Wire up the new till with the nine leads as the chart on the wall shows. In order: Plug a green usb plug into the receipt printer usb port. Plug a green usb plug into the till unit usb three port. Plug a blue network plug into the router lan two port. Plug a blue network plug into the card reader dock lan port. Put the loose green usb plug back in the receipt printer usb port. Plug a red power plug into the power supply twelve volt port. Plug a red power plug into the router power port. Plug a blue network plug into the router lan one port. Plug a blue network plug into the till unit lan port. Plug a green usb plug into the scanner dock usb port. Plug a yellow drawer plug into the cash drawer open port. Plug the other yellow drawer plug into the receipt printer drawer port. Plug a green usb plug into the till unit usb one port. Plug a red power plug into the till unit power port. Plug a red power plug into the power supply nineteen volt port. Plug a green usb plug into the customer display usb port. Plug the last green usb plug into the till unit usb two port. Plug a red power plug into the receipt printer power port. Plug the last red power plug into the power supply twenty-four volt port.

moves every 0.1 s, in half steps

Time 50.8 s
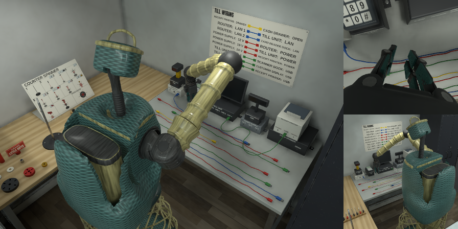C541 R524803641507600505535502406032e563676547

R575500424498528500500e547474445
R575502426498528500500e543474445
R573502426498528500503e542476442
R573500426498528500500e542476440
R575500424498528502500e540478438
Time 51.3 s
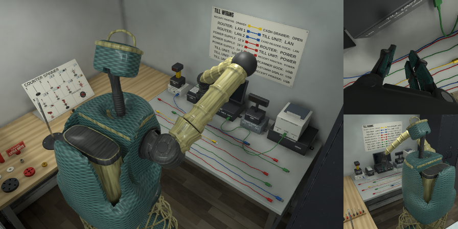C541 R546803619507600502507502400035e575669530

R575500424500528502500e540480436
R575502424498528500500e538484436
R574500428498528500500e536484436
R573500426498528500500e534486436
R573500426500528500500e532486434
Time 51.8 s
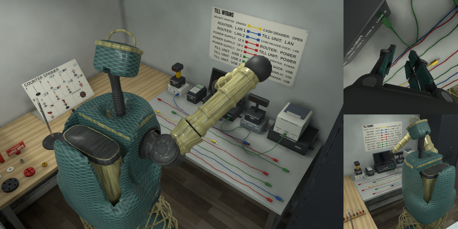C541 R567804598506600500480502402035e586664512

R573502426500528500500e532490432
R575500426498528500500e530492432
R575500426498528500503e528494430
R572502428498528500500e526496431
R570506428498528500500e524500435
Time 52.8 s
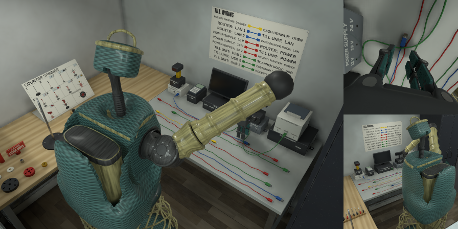C541 R599810565504600498437501423038e598665484

R500508498
hold
hold
R498498502
hold
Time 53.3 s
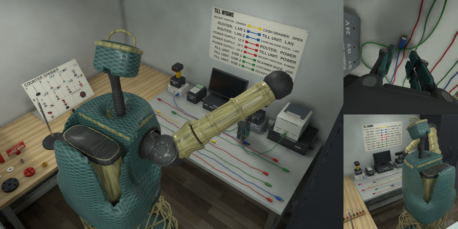C541 R600812564504600497435501424038e598665485

R498498502
R498498504
hold
hold
R498500500
hold
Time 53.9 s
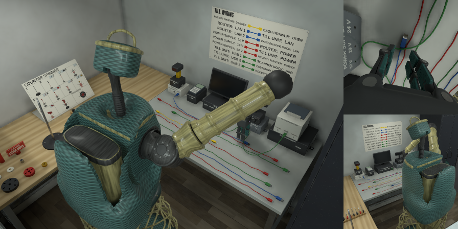C541 R599812565504600497435501424038e598665485

R506502492500500500494
R521504483502500502500
R534506472504500502490e521516457
R544510465504502502500e525522447
R538518468502502502500
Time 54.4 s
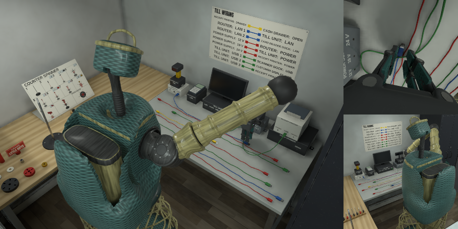C541 R606814559503600499435501424023e601668477

R523530481
R506534494500500500497
R496532502
R487522509
R479508517e497504520
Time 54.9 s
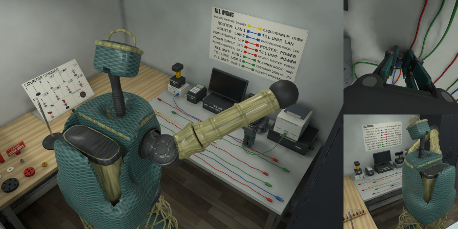C541 R608821557502600499435501424021e603672479

R475500521
R471498520
R471500522
R475504521
R483506515
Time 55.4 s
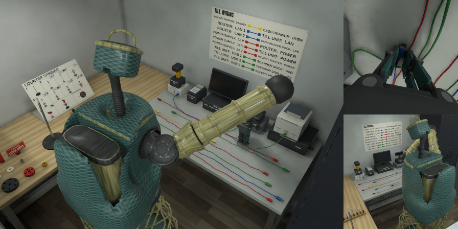C541 R601822563502600499435501424020e600671487

hold
hold
hold
R498502502500500500490
R498502502500500500490
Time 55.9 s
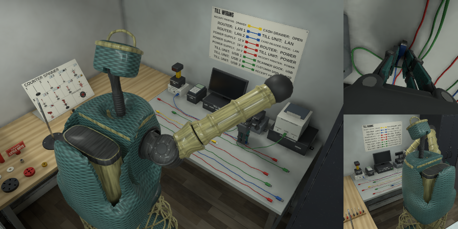C541 R600822564502600499435501424020e600671488

R498504502500500500490
R500502500500500500493
hold
hold
hold
hold
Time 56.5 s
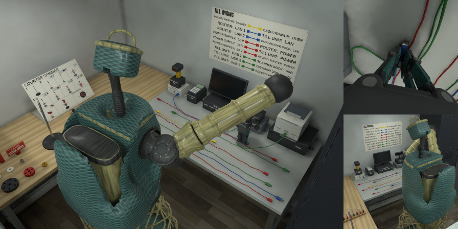C541 R600822564502600499435500424013e600672488

R500484500e503494484
R498462500502496500500e500484474
R494438504502484500500e496472466
R483428513500474498500e494470470
R464436532498468498500e488476495
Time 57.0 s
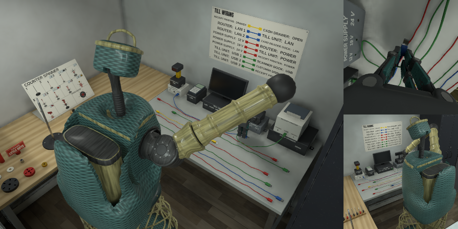C541 R599811565502600500443502418013e599666481

R447456547498464500500e485484523
R434480558498466500500e481494549
R426494566500468500500e480502565
R420502569500466500500e478506571
R420500571502466502500e474506573
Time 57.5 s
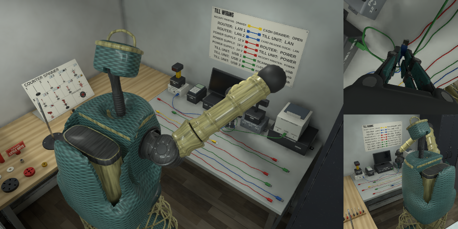C541 R579805583503600500476500403013e594665495

R418502569502468502500e474510571
R418500571502468500500e472512570
R420502571502466500500e470514570
R420502571500466500500e468516570
R418502569500468500500e468518568
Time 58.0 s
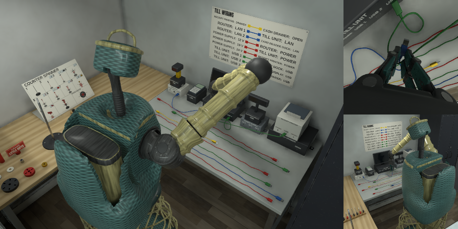C541 R559806601503600500504500400013e586668515

R418502569502468502500e466520566
R418502571502468502500e464522564
R418502571502468500500e462526564
R415502573502468502500e460526562
R420502569502468500500e458526562
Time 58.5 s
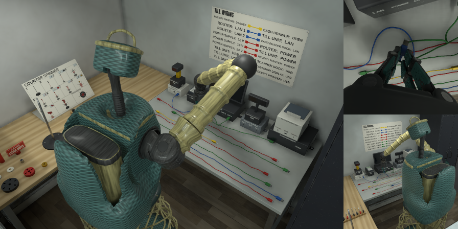C541 R535806623502600501537500407013e575674534

R422502569502466500500e456528559
R424502570502466500500e456530557
R426506570500466500500e457536555
R432512568502466500500e457540554
R450526561502468500500e465548548
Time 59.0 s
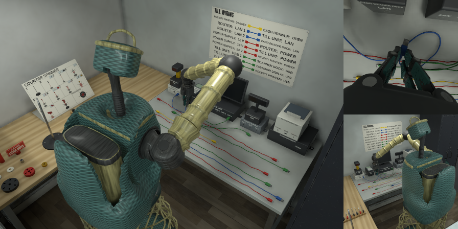C541 R515809642502600502565500424013e563683550

R471536554502470500500
R491540542502476500500
R504538528502484500500
R507520512502492500500
R504506502
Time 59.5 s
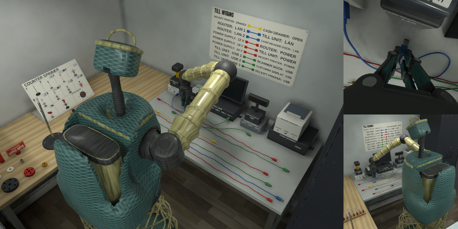C541 R514817650501600503576501435013e559694558

hold
hold
hold
hold
hold
R502500498
